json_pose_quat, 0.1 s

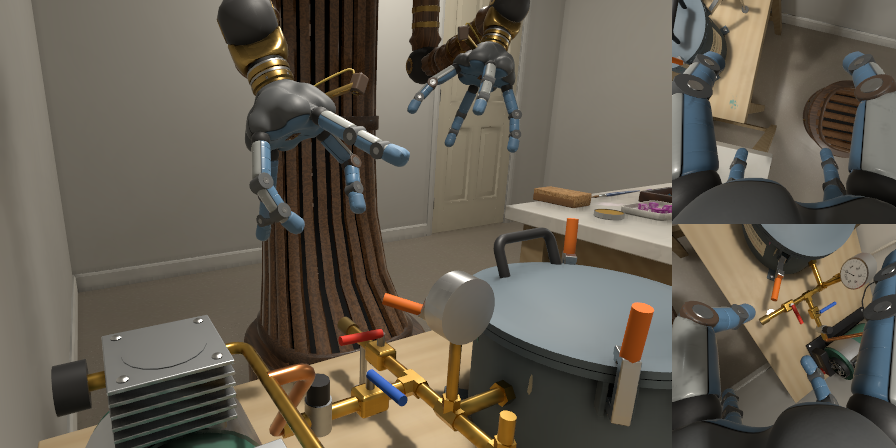R 690 -390 870, 45 19 -87, 34 -94 -2, 100, tips 0 -66 179, 143 0 160, 0 53 179, -143 0 160. L 484 39 963, 11 -48 -87, -55 -76 34, 195, tips 0 110 179, 110 0 179, 0 -110 179, -110 0 179. Camera 1227 -660 1011, -85 46 -26, 47 88 1
{"right": {"position": [0.690, -0.390, 0.870], "rotation": [0.055, -0.954, -0.163, -0.246], "gripper": 0.100, "thumb": [0.000, -0.066, 0.179], "index": [0.143, 0.000, 0.160], "middle": [0.000, 0.053, 0.179], "ring": [-0.143, 0.000, 0.160]}, "left": {"position": [0.484, 0.039, 0.963], "rotation": [0.221, 0.929, -0.268, 0.124], "gripper": 0.195, "thumb": [0.000, 0.110, 0.179], "index": [0.110, 0.000, 0.179], "middle": [0.000, -0.110, 0.179], "ring": [-0.110, 0.000, 0.179]}}

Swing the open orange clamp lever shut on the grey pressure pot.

{"right": {"position": [0.704, -0.374, 0.835], "rotation": [0.056, -0.948, -0.207, -0.236], "gripper": 0.077, "thumb": [0.000, -0.054, 0.179], "index": [0.146, 0.000, 0.157], "middle": [0.000, 0.040, 0.179], "ring": [-0.146, 0.000, 0.157]}, "left": {"rotation": [0.221, 0.929, -0.268, 0.125]}}
